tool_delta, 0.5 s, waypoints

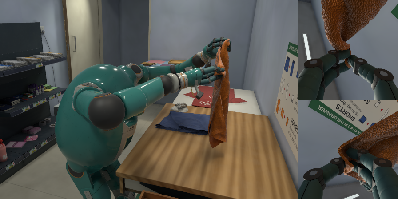R 272 193 898, 93 -17 31, -11 69 72, 0, tips 0 -5 146, 12 5 147, -12 5 147. L 336 102 1062, 30 -48 -82, 93 35 14, 0, tips 0 7 147, 12 -5 147, -12 -3 146. Base. Camera 1476, 1 33 94, 100 -3 0

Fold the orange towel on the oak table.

R500500500t500527483i500478488m500480489 L500500500500500500500t500472482i500521489m500517490 B500500500
